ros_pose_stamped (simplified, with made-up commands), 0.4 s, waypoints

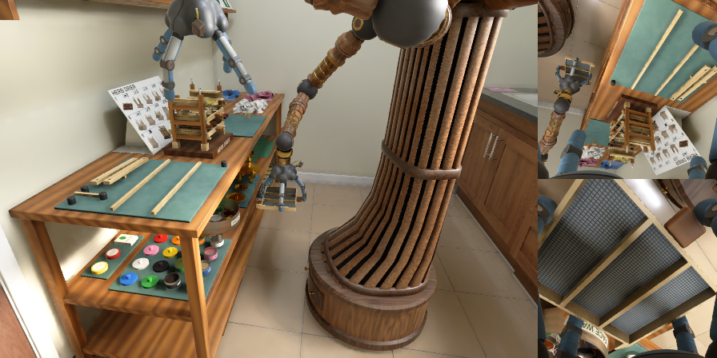R 423 -143 551, 0 0 -100, 15 99 0, 190, tips 0 -105 179, 101 0 179, 0 105 179, -102 0 179. L 673 406 1187, 5 -25 -97, 56 81 -18, 180, tips 0 100 179, 146 0 157, 0 -99 179, -146 0 158. Base. Camera 536 1191 1302, -3 -90 -44, -100 3 0
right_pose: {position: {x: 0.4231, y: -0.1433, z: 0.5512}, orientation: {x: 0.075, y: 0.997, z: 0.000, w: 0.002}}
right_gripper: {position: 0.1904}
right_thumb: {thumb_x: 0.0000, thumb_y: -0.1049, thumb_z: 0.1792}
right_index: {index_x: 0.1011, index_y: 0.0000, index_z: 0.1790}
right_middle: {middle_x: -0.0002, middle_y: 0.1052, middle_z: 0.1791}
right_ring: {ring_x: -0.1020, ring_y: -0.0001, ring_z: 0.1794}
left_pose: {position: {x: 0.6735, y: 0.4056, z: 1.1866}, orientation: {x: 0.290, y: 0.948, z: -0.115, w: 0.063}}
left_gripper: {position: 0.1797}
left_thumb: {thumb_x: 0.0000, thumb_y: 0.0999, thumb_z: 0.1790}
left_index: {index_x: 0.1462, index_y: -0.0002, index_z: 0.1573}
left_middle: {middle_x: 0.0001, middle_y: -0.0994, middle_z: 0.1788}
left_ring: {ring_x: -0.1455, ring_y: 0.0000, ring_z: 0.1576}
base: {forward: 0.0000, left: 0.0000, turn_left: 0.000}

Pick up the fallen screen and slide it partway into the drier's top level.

right_pose: {position: {x: 0.4224, y: -0.1405, z: 0.6411}, orientation: {x: 0.053, y: 0.999, z: -0.001, w: -0.002}}
right_gripper: {position: 0.1754}
right_thumb: {thumb_x: -0.0010, thumb_y: -0.0942, thumb_z: 0.1816}
right_index: {index_x: 0.0860, index_y: 0.0007, index_z: 0.1820}
right_middle: {middle_x: 0.0018, middle_y: 0.0872, middle_z: 0.1841}
right_ring: {ring_x: -0.0890, ring_y: -0.0001, ring_z: 0.1824}
left_pose: {position: {x: 0.6733, y: 0.4056, z: 1.1869}, orientation: {x: 0.290, y: 0.948, z: -0.114, w: 0.063}}
left_gripper: {position: 0.1798}
left_index: {index_x: 0.1459, index_y: -0.0002, index_z: 0.1577}
left_middle: {middle_x: 0.0001, middle_y: -0.0997, middle_z: 0.1788}
base: {forward: 0.0000, left: 0.0002, turn_left: 0.000}
